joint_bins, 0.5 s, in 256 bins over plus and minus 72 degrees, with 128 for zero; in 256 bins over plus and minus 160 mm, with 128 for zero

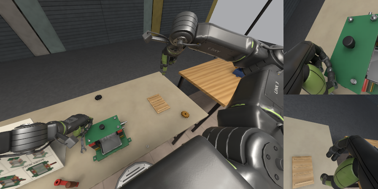R joints 118 71 -92 126 -106 102 -97, 414 -334 1156, 1 1 -100, 82 -57 1, 38, tips 15 21 124, 23 74 125, 6 73 125, -10 40 66, -21 39 59. L joints 119 43 -138 132 -135 33 -110, 387 109 956, 0 0 -100, -74 67 0, 2, tips 17 -35 106, 18 -59 108, 7 -44 65, -10 -42 57, -22 -42 52. Torso joints 454. Base. Head -28 47. Camera 94 -38 1423, 60 -32 -73, -47 -88 0

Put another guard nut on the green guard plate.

128 128 128 128 128 128 128 101 128 128 128 128 128 128 128 128 128 128 128 128 128 128 128 137 122 114 118 166 97 69 0 128 129 128 127 125 130 128 128 128 128 128 128 128 128 128 128 128 128 128 128 128
